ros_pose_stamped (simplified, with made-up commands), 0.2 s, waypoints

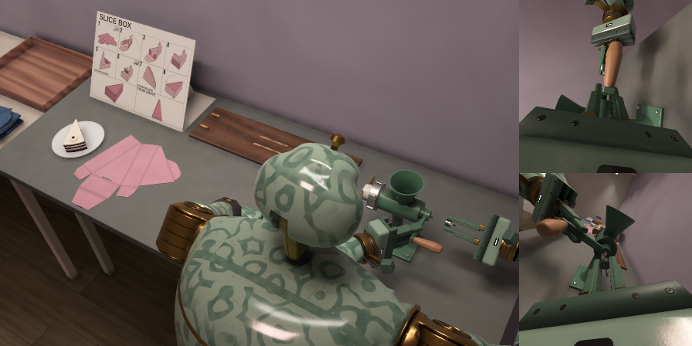R 514 -121 1011, -2 100 0, 77 1 64, 15. L 443 -61 1024, 83 -54 -16, -19 1 -98, 16. Base. Camera -385 -302 2119, 54 44 -72, 55 -83 -9
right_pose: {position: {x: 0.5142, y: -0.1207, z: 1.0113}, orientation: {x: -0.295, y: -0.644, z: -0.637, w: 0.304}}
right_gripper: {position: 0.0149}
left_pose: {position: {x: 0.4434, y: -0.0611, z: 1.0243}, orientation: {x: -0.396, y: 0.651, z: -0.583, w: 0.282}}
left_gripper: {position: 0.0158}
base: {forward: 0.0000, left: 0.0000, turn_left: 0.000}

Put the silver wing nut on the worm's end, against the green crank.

right_pose: {position: {x: 0.5140, y: -0.1097, z: 1.0108}, orientation: {x: -0.296, y: -0.644, z: -0.637, w: 0.304}}
right_gripper: {position: 0.0000}
left_pose: {position: {x: 0.4432, y: -0.0591, z: 1.0248}, orientation: {x: -0.397, y: 0.650, z: -0.583, w: 0.282}}
left_gripper: {position: 0.0000}
